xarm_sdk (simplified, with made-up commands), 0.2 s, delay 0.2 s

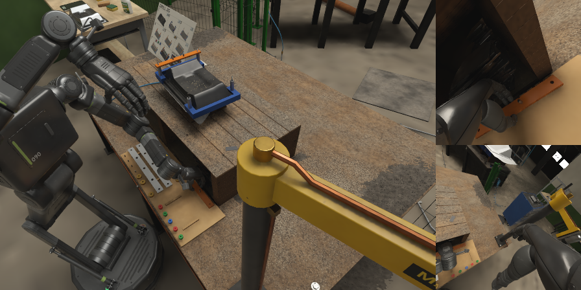R 432 71 638, -1 0 -100, 100 0 -1, 96, tips 15 -12 123, 21 106 124, 4 106 125, -13 107 122, -28 104 102. L 483 261 13, 0 -1 -100, -58 -81 1, 27, tips 15 -24 125, 24 -66 125, 6 -68 126, -10 -40 66, -22 -39 59. Base. Camera 885 -399 1090, -27 63 -73, 94 33 -5
right.set_servo_cartesian([431.6, 71.1, 638.3, -179.7, 0.2, 90.0])
right.set_gripper_position(850)
right.move_thumb(14.9, -12.0, 123.1)
right.move_index(21.1, 105.6, 124.2)
right.move_middle(3.9, 106.3, 125.3)
right.move_ring(-12.6, 106.7, 121.6)
right.move_little(-28.2, 104.3, 102.2)
left.set_servo_cartesian([483.3, 261.0, 12.9, 179.6, -0.3, -35.4])
left.set_gripper_position(243)
left.move_thumb(14.7, -24.5, 124.6)
left.move_index(23.9, -65.9, 125.4)
left.move_middle(6.3, -68.0, 126.0)
left.move_ring(-10.1, -40.4, 66.0)
left.move_little(-21.7, -39.4, 59.1)
base.move(0.0, 0.0, 0.0)

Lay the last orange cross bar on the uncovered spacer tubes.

right.set_servo_cartesian([431.3, 70.7, 638.5, -179.7, 0.2, 90.0])
left.set_servo_cartesian([482.7, 260.7, 11.8, 179.6, -0.3, -35.5])
left.set_gripper_position(76)
left.move_thumb(16.8, -42.0, 119.6)
left.move_index(23.2, -58.0, 122.8)
left.move_middle(6.3, -58.2, 122.1)
left.move_ring(-10.0, -40.4, 63.0)
left.move_little(-20.7, -39.4, 57.1)
base.move(0.0, -0.2, 0.0)
